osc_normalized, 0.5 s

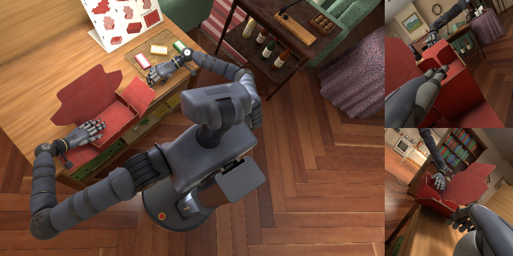R 505 -76 839, -2 50 -87, -3 87 50, 66, tips 15 6 124, 21 87 125, 4 87 125, -13 87 122, -27 90 109. L 387 335 791, 0 -34 -94, -31 89 -33, 27, tips 55 -104 74, 27 -143 97, 5 -150 106, -18 -145 97, -39 -122 86. Base. Camera -81 271 1917, 24 -32 -91, -52 -84 16

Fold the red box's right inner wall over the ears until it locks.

[-0.003, 0.034, 0.000, 0.002, 0.000, 0.014, -0.36, 0.000, 0.000, 0.000, 0.000, 0.000, 0.000, 0.000, 0.000, 0.000, 0.000, 0.000, 0.000, 0.000, 0.000, 0.000, 0.000, 0.000, 0.000, 0.000, 0.000, 0.000, 0.41, 0.008, 0.004, 0.001, 0.000, 0.000, 0.000, 0.000, 0.000, 0.000, 0.000, 0.000, 0.000, -0.005, -0.003, -0.009, 0.000, 0.000, 0.000]
